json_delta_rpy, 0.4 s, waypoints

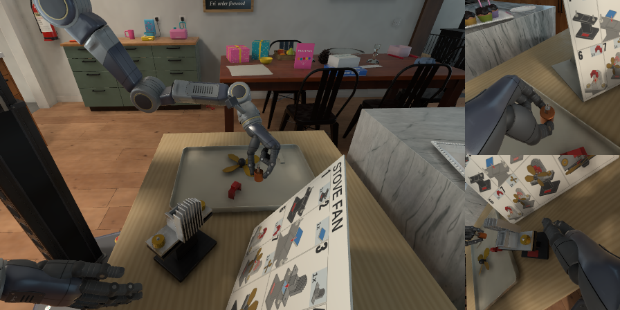R 472 -115 124, -16 94 -29, 84 -3 -54, 29, tips 55 104 74, 27 143 97, 4 154 102, -18 145 97, -40 123 85. L 634 252 87, 4 -53 -85, -100 2 -5, 11, tips 15 -28 124, 15 -64 125, 6 -45 63, -10 -42 56, -22 -42 51. Base. Camera 801 -249 497, -37 74 -56, 90 45 -1

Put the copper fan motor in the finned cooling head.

{"right": {"position": {"x": -0.1, "y": 0.0, "z": 0.2}, "thumb": {"thumb_x": -0.2, "thumb_y": 0.3, "thumb_z": 0.4}, "index": {"index_x": -0.1, "index_y": 0.7, "index_z": -0.3}, "middle": {"middle_x": -0.1, "middle_y": 0.2, "middle_z": -0.2}, "ring": {"ring_x": 0.1, "ring_y": 0.2, "ring_z": -0.2}, "little": {"little_x": -0.1, "little_y": 0.0, "little_z": 0.0}}, "left": {"position": {"x": -7.2, "y": -47.6, "z": 78.2}, "rotation": {"roll": 19.0, "pitch": -15.0, "yaw": -17.0}, "grip": 0.00, "thumb": {"thumb_x": 0.9, "thumb_y": -14.2, "thumb_z": -3.9}, "index": {"index_x": 2.3, "index_y": 14.6, "index_z": -5.0}, "middle": {"middle_x": 0.0, "middle_y": 0.0, "middle_z": -0.1}, "ring": {"ring_x": -0.1, "ring_y": -0.2, "ring_z": -0.1}, "little": {"little_x": 0.3, "little_y": 0.0, "little_z": -0.1}}}
